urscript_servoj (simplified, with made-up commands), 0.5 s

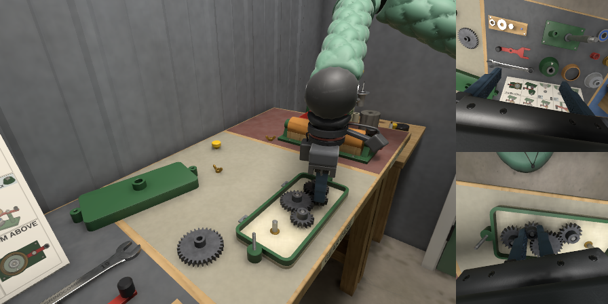R joints 117 13 -104 128 -73 69 -94, 442 133 35, 0 0 -100, -38 92 0, 20. L joints 16 109 3 106 113 -103 16, 538 659 275, 0 0 -100, 0 100 0, 110. Torso joints 453. Camera 246 567 366, 66 -61 -45, -70 -71 -7
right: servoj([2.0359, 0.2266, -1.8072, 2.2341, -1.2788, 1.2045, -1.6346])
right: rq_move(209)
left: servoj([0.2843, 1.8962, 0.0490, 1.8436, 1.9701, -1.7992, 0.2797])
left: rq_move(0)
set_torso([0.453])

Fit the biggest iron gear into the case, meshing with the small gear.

right: servoj([2.0441, 0.2332, -1.7925, 2.2323, -1.2604, 1.2171, -1.6423])
right: rq_move(179)
left: servoj([0.2853, 1.8961, 0.0486, 1.8440, 1.9701, -1.7994, 0.2800])
